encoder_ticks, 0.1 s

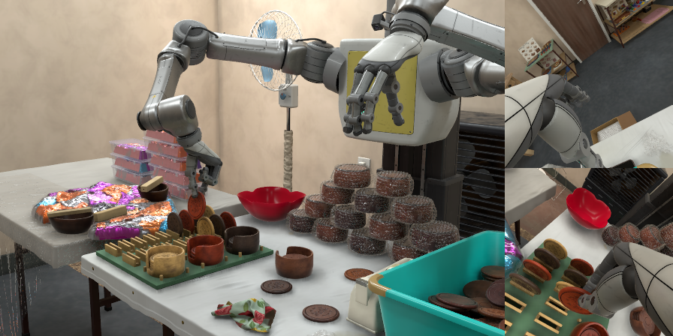R joints 90 61 -113 89 -57 76 35, 530 -282 159, 18 -2 -98, -98 9 -18, 0, tips 17 41 134, 18 59 135, 7 48 71, -11 45 63. L joints 65 71 -39 105 69 -84 45, 697 363 426, 0 0 -100, -100 0 0, 104, tips 9 10 133, 25 -112 135, 6 -113 135, -11 -113 131. Torso joints 731. Base. Camera 1540 912 560, -70 -69 -21, -70 71 0
3069,2743,758,3058,1400,2913,2446,0,17,41,134,18,59,135,7,48,71,-11,45,63,2785,2858,1601,3247,2828,1094,2562,104,9,10,133,25,-112,135,6,-113,135,-11,-113,131,731,0,0,2048

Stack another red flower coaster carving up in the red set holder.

3099,2762,762,3139,1330,2828,2530,0,18,54,130,21,45,130,7,48,68,-11,45,61,2785,2856,1600,3245,2827,1094,2561,104,9,10,133,25,-112,135,6,-113,135,-11,-113,131,731,0,0,2048
